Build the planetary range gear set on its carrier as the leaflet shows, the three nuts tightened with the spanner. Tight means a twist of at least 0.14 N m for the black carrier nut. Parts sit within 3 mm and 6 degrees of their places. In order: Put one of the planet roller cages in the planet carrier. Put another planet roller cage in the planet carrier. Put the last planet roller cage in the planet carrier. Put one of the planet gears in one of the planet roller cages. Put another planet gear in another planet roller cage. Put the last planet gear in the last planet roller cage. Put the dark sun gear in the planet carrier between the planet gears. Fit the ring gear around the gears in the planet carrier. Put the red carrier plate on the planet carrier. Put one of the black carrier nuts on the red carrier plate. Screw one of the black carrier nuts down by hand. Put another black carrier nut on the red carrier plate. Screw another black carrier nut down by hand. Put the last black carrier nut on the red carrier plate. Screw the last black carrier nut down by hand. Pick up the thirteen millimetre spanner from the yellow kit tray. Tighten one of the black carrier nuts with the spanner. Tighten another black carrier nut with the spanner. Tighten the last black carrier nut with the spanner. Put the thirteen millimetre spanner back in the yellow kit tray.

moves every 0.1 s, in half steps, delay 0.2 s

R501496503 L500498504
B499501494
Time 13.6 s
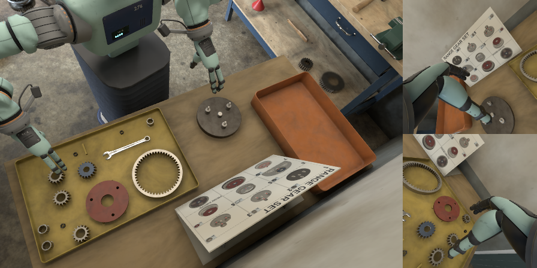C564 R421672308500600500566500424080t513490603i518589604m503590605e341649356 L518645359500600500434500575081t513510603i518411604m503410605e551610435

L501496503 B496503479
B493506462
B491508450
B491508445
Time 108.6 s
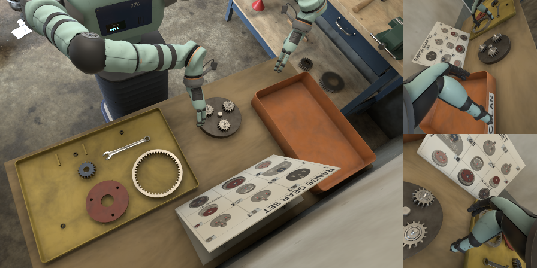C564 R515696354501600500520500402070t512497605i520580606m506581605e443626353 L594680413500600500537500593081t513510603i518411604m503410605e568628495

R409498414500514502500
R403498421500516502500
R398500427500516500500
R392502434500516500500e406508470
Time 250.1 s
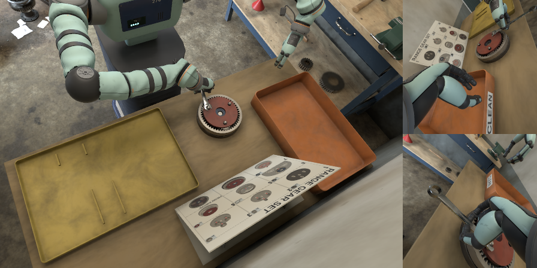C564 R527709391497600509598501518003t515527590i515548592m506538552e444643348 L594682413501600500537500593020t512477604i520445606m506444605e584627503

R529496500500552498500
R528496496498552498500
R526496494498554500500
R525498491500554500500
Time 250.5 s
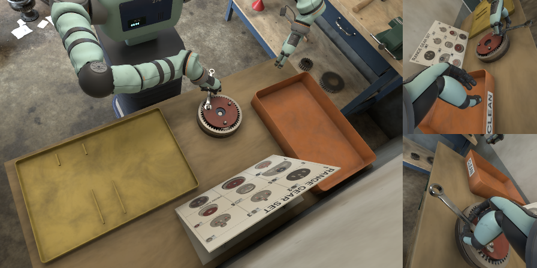C564 R534709391502599510598501479003t515527590i515548592m506538552e452643352 L594682413501600500537500593020t512477604i520445606m506444605e584627503

R525498489500552498500
R524496485498552498500
R522496483498552500500
R521496480500552500500
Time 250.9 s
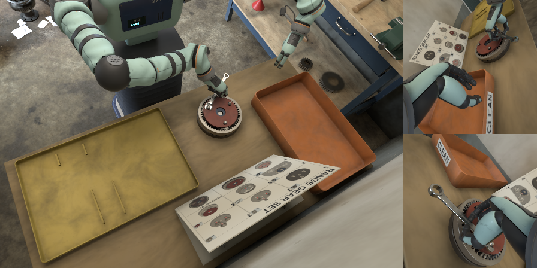C564 R540709389505600508581500442003t515527590i515548592m506538552e461642358 L594682413501600500537500593020t512477604i520445606m506444605e584627503

R517496479500550498500
R513496480498544498500
R510496482498538500500
R508494483500528500500
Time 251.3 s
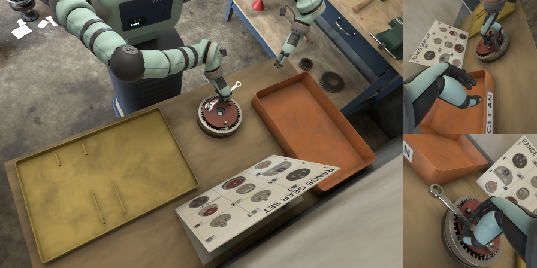C564 R545709384508599506553500415003t515527590i515548592m506538552e469640365 L594682413501600500537500593020t512477604i520445606m506444605e584627503

R503496488500520500500
R499496494
R499496496
hold
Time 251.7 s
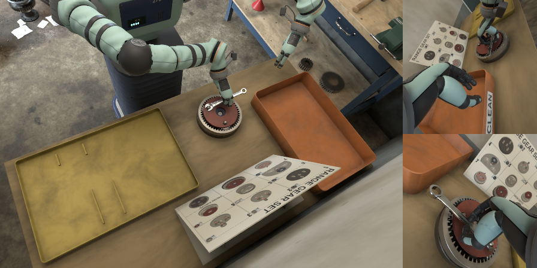C564 R547709382509600504535500406003t514527590i515548591m506538552e472640368 L594682413501600500537500593020t512477604i520445606m506444605e584627503

R498496498500500500500
R498496500
R495496503500490500500
R492496506498482502500e492496492
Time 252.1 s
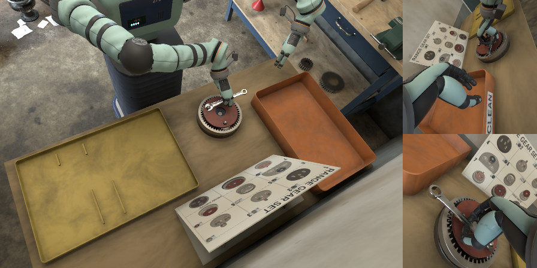C564 R547709382509600503535500406003t514527591i515548591m506538552e472640368 L594682413501600500537500593020t512477604i520445606m506444605e584627503

R494496507500486502500e497496497
R497496505
R501496506
R506496512
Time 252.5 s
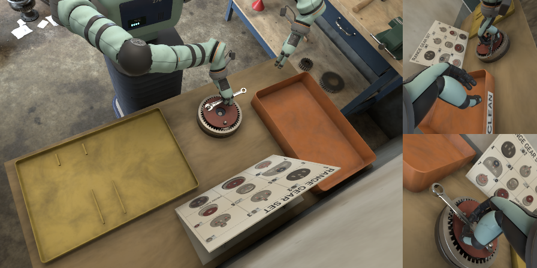C564 R546709382508600504543500410003t515527590i515548592m506538552e471639367 L594682413501600500537500593020t512477604i520445606m506444605e584627503

R508494512
R508492510
R508494512
R507492514
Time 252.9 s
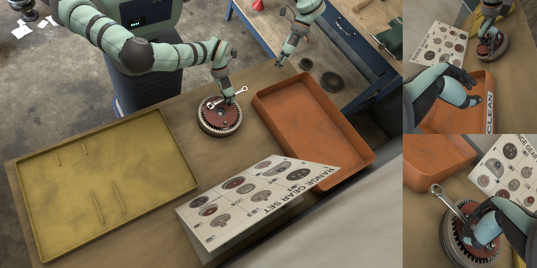C564 R548708384508600504543500410003t515527590i515548592m506538552e473639369 L595682413501600500537500593020t512477604i520445606m506444605e584627503

R505480513500494498500
R499472514500484498500
R489478520500468500500
R481488529500452500500
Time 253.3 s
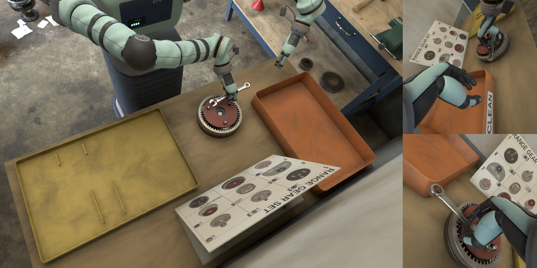C564 R550705387508600504548500412003t515527590i515548592m506538552e473638370 L595682413501600500537500593020t512477604i520445606m506444605e584627503

R476496532500444500500
R476498532500442500500
R477496530500442500500
R475496527500442500500
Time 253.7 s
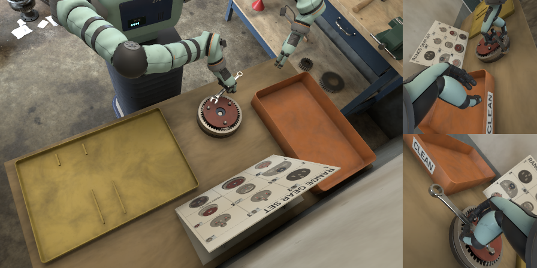C564 R546704394506600507579500438003t515527590i515548592m506538552e466640362 L594682413501600500537500593020t512477604i520445606m506444605e584627503

R473496521502442500500
R471498512502442500500
R470498506502440500500
R469498501502440500500
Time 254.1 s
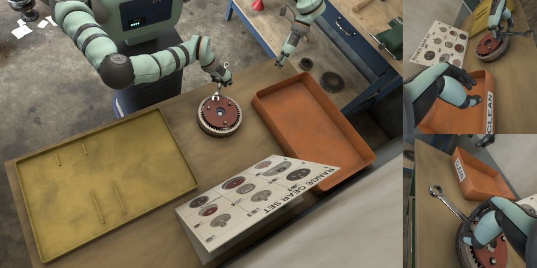C564 R540704398502600508598500478003t515527590i515548592m506538552e458644355 L594682413501600500537500593020t512477604i520445606m506444605e584627503

R469498499500442500500
R470498497500442502500
R473496492502442502500
R476496486502442500500
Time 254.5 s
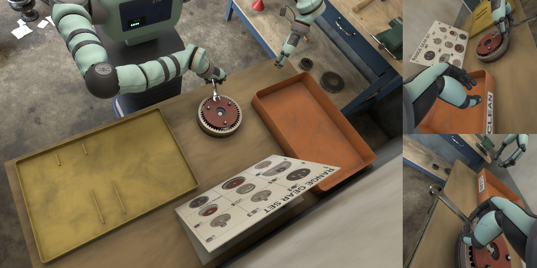C564 R534704398498600508597500523003t515527590i515548592m506538552e451646351 L594682413501600500537500593020t512477604i520445606m506444605e584627503

R480496479502442500500
R483498474502442502500
R484498472500442502500
R484498472500442502500
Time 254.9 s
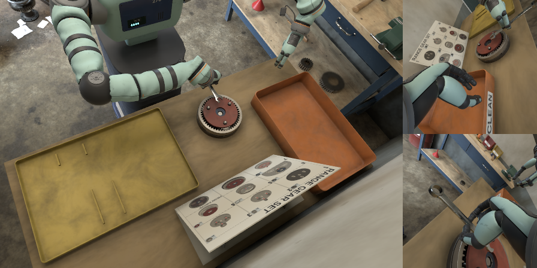C564 R530704394494600506578500563003t515527590i515548592m506538552e447653349 L594682413501600500537500593020t512477604i520445606m506444605e584627503

R488500471502442502500
R491502469502444502500
R494506472500450500500
R497510475500458500500
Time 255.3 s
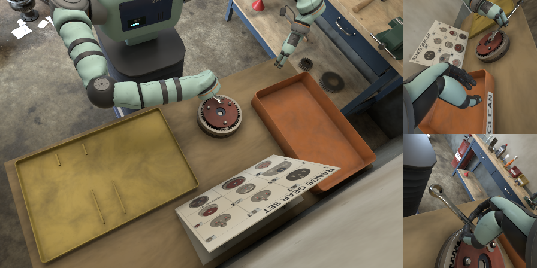C564 R528705387492600504544500590003t515527590i515548592m506538552e452659352 L594682413501600500537500593020t512477604i520445606m506444605e584627503

R500508482500470502500
R498504489498482502500
R497500495498492500500
hold
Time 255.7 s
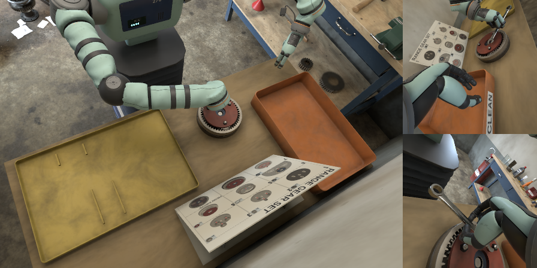C564 R528707382491600502521500598003t515527590i515548592m506538552e457660355 L595682413501600500537500593020t512477604i520445606m506444605e584627503

Rt500508495i501493497
R498496502
hold
R505500503500498500500
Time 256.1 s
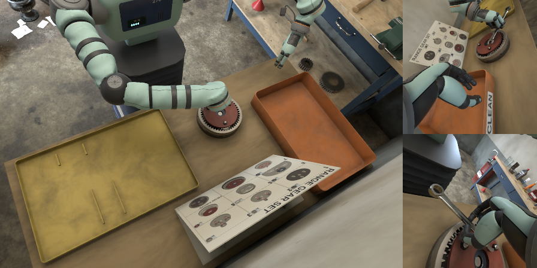C564 R528707382491600501520500598003t514528589i515549592m506538552e457660356 L594682413501600500537500593020t512477604i520445606m506444605e584627503

R512504503498496500500
R512504503
R512500503t501506498
R512498503
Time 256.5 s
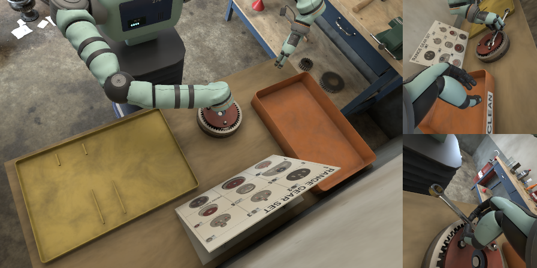C564 R530708382491600501518501598002t514528589i515549593m506538552e460661358 L594682413501600500537500593020t512477604i520445606m506444605e584627503

R510498502
R512500503
R514500503
hold
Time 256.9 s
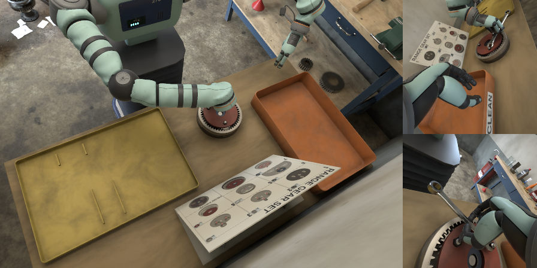C564 R533709383491600501518501598003t515528589i515549593m506538552e463661360 L594682413501600500537500593020t512477604i520445606m506444605e584627503

hold
Rt499503499i501496497m500499501
Rm500499503
hold
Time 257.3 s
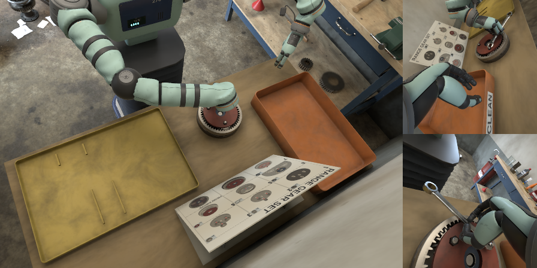C564 R534709383491600500518501598002t516528589i515548593m506538553e464661361 L594682413501600500537500593020t512477604i520445606m506444605e584627503

hold
Rm500500502
hold
R498496502
R488494499
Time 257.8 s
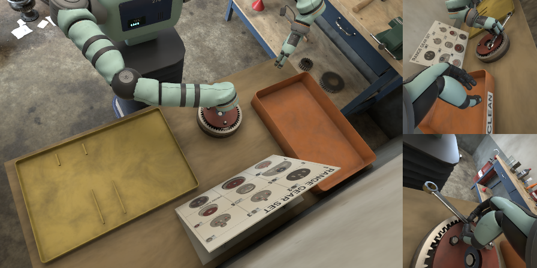C564 R534709383491600500518501598002t516528589i515549592m506537556e464661361 L594682413501600500537500593020t512477604i520445606m506444605e584627503

R478492497
R472490498
R473490500i501494497
R482494500
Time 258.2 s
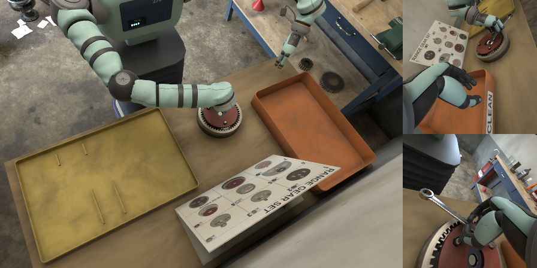C564 R531708382491600500518501598002t515528590i515549592m506537557e460661358 L595682413501600500537500593020t512477604i520445606m506444605e584627503

Rt500505499i502493496m500500499
hold
Rt500507498i502491495m500500498
R498496502502502500500t500508497m500500498
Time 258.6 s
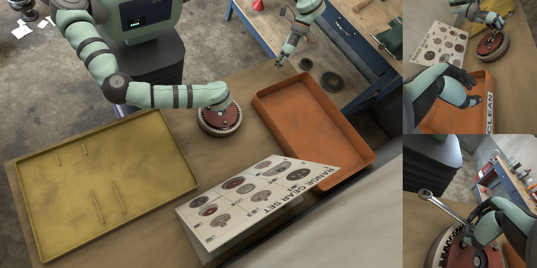C564 R529708382491600500518501598003t515527590i516548593m506537556e459661357 L594682413501600500537500593020t512477604i520445606m506444605e584627503

R499496504505506503500
R503496505507510506500
R506496508512518509500m500501499
R508496512515524514500e510520510
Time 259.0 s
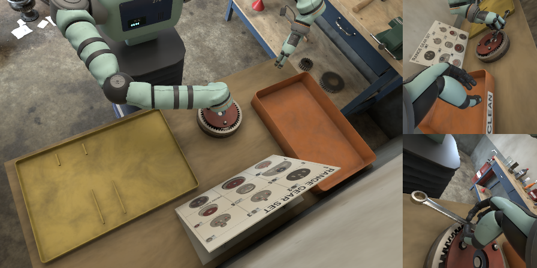C564 R529708383489599504523498597002t514528590i518548593m506537554e459661357 L594682413501600500537500593020t512477604i520445606m506444605e584627503

R509496512517524514500
R509496512518524512500
R506498512516522512500
R504498509514518509500
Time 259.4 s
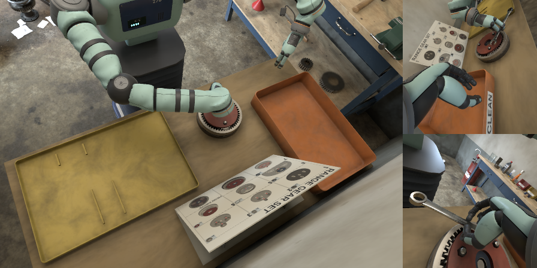C564 R532707385481596520541490591003t514528590i518548593m506538553e461664359 L595682413501600500537500593020t512477604i520445606m506444605e584627503

R505498507509514506500t502508496i499491494m500500499
R505496503505508503500
R508498502502504502500e513510513
R510498500e516512518
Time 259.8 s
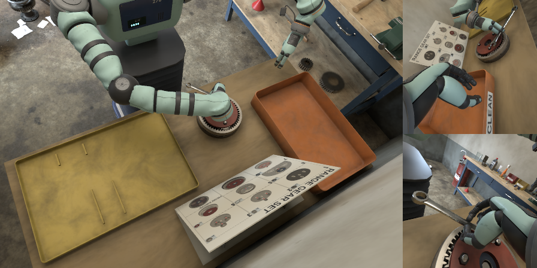C564 R534707387478593529551485585003t514528590i515548592m506538553e461666360 L594682413501600500537500593020t512477604i520445606m506444605e584627503

R510500500e518504519
R511500496
R511500498
R509498498
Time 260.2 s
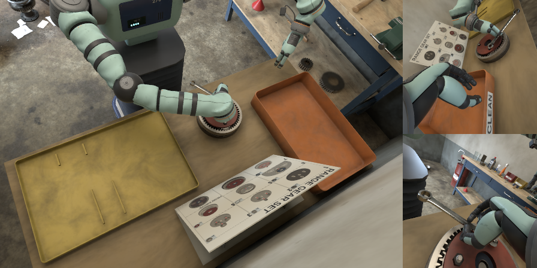C564 R536708387477593529551486585003t515528590i515548592m506538552e465667363 L594682413501600500537500593020t512477604i520445606m506444605e584627503

hold
R498496500 L496496501
hold
hold
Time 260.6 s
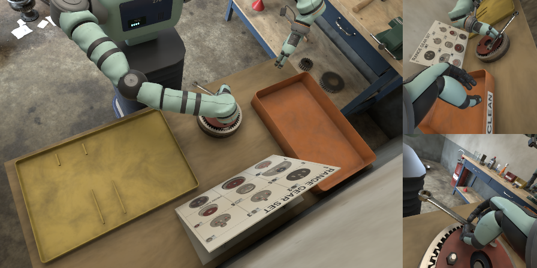C564 R538708387477593529551486585003t515528590i515548592m506538552e467667365 L594682413501600500537500593020t512477604i520445606m506444605e584627503

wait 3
R502496509500522498500
R508496518500542500500
R510498519500548500500
R511498517500550498500
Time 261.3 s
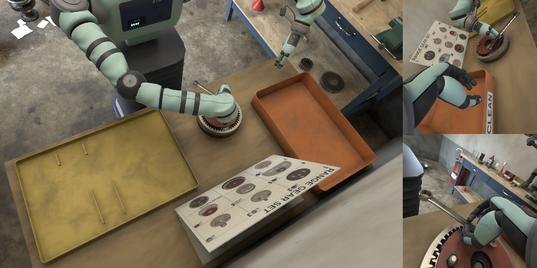C564 R539708388481593531560486579003t515528590i515548592m506538552e462668361 L594682413501600500537500593020t512477604i520445606m506444605e584627503

R513496515500550498500
R515496516502550500500
R517498514502550500500t502508497
R518496512500550498500e486486489
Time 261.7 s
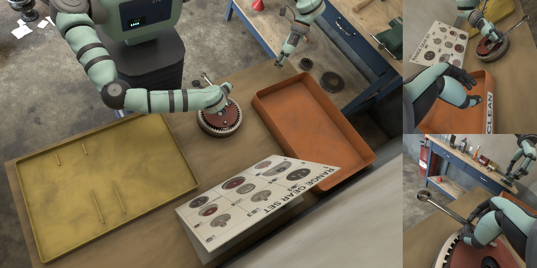C564 R542708392493593535585487552003t515527590i515548592m506538552e454669355 L594682413501600500537500593020t512477604i520445606m506444605e584627503

R518496510500548498500e494476490
R519496508500548498500e504462493
R519496506500548498500e511460498
R520496504500548500500e515476505
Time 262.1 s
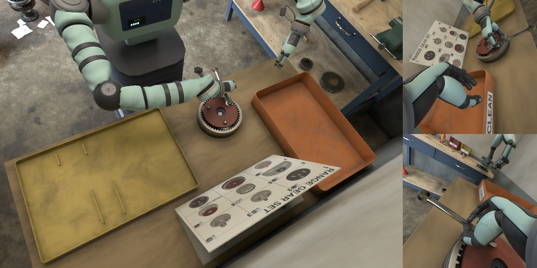C564 R547709395507593535598487517003t515527590i515548592m506538552e452663353 L594682413501600500537500593020t512477604i520445606m506444605e584627503

R520496502502548500500e516500510
R520496501500550498500
R521496499500550498500
R523496497500548498500
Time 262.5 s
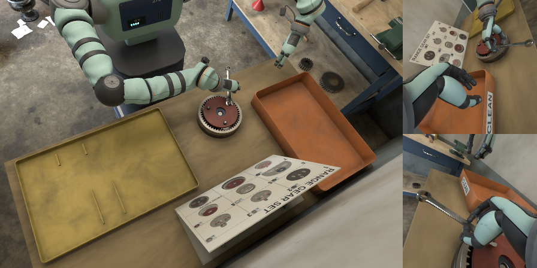C564 R553708395519593531597487481003t515527590i515548592m506538552e456661354 L594682413501600500537500593020t512477604i520445606m506444605e584627503

R520498494500544500500
R518496494500540500500
R513496495498530500500
R509498496498520500500t501508498i501493495
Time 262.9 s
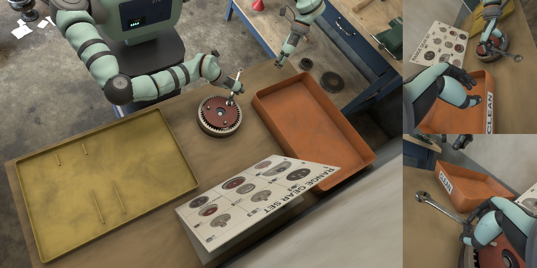C564 R557708394529593523585486449003t515526590i515547592m506538552e461665359 L594682413501600500537500593020t512477604i520445606m506444605e584627503

R505498497500512500500t501505499i501496497m500500501
Rm500499503
hold
hold
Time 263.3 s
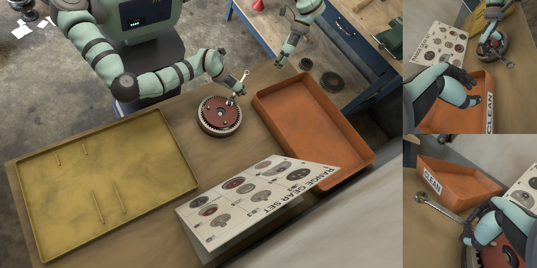C564 R559708393532593518577486438004t514525591i515547592m506538553e463666361 L594682413501600500537500593020t512477604i520445606m506444605e584627503

R498498502500494500500t502508497i501496497
R495498503500486500500i501495497
R493500503502486502500t501509496
R493500503502488502500t501508496i500498499m500500499
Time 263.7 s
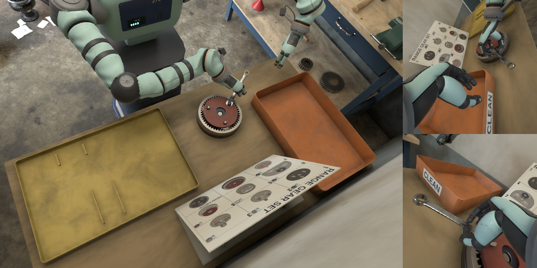C564 R559708393532593519579485441001t514526591i516543589m506537555e462666360 L594682413501600500537500593020t512477604i520445606m506444605e584627503

Rt501508496i500498499
R498496502m500501498
R499496506
R500496508i500500501e507494504
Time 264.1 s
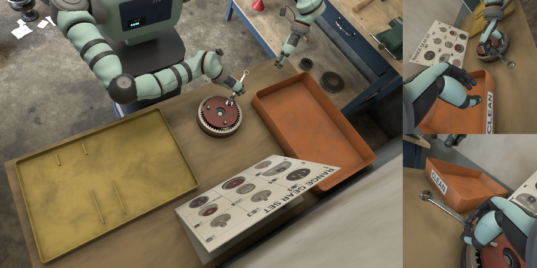C564 R558708394530593522583486446000t514529590i517541588m506537554e461666359 L594682413501600500537500593020t512477604i520445606m506444605e584627503

R501496513t502508497i500498501e507494504
R501496515e509498506
R501494515t502508497i501497500
R501494515t502509496i501496498
